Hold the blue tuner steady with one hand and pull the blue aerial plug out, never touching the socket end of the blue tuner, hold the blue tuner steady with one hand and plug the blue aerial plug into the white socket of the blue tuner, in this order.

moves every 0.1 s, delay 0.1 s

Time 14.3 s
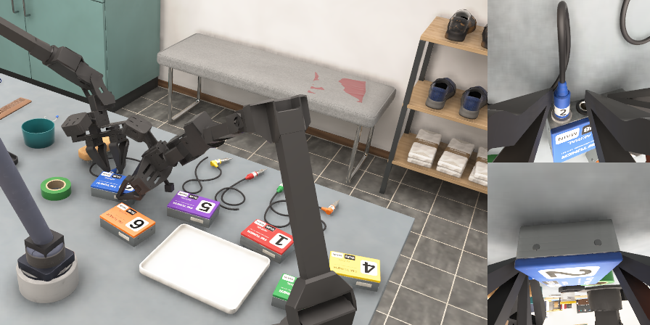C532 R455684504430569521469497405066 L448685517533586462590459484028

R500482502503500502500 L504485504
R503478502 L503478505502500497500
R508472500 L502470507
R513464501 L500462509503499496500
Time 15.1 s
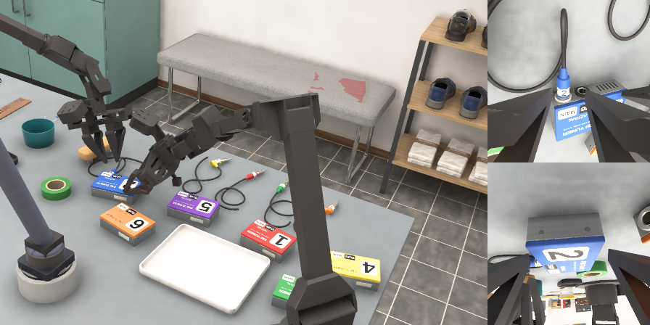C532 R460678503430569520469497405066 L446676519532588464590460483028

R520450498 L484460510509499496500
R516457498 L487466509508499496500
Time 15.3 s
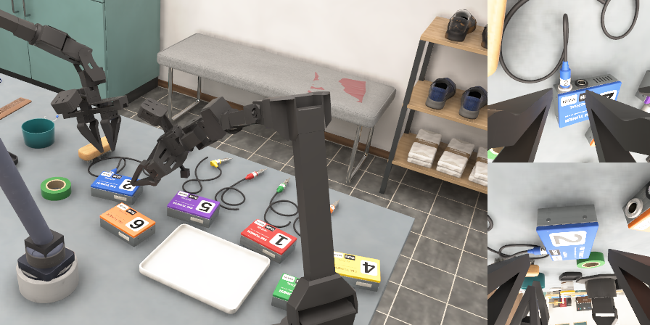C532 R463672502430568520469497405066 L443671520532589468590460481028

R511467499 L492475507506499497500
hold
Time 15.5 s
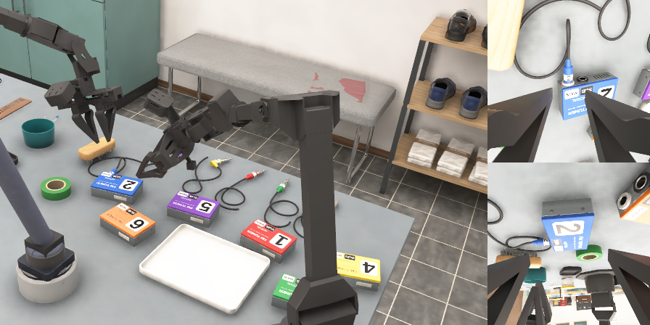C532 R466667502430568520469497405066 L440666521533590472589460479028

hold
hold
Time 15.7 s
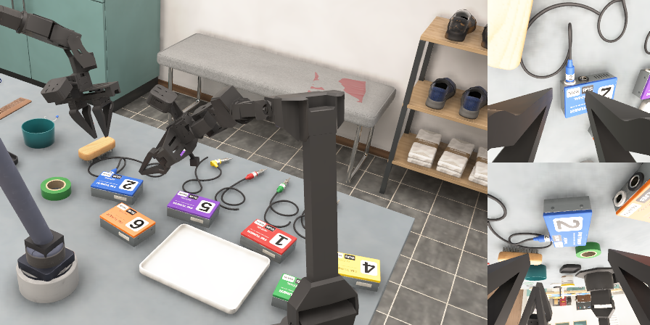C532 R467665501430568520469497405066 L439665522533591474590461479028

hold
hold
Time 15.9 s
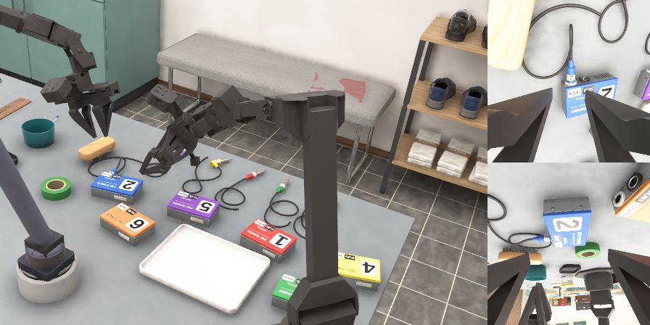C532 R467665501430568520470497405066 L439665522533591474590461478028

hold
hold
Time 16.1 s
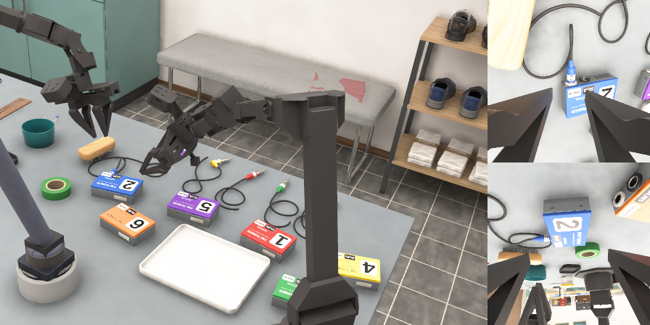C532 R467665501430568520470497405066 L439665522533591474590461478028

hold
hold
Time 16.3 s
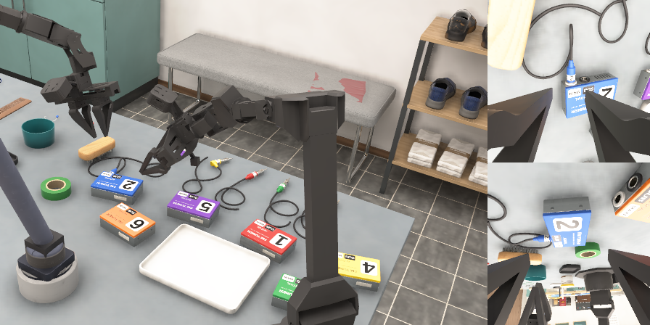C532 R467665501430568520470497405066 L439665522533591474590461478028

hold
hold
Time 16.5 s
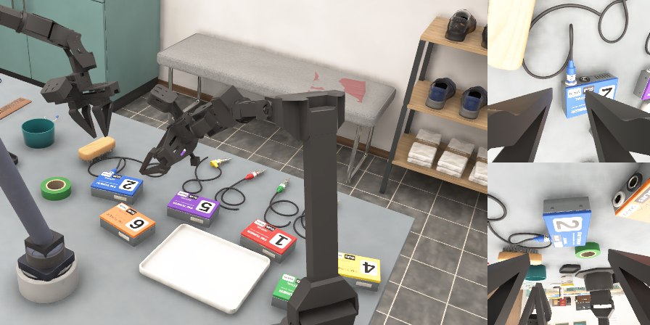C532 R467665501430568520470497405066 L439665522533591474590461478028

done
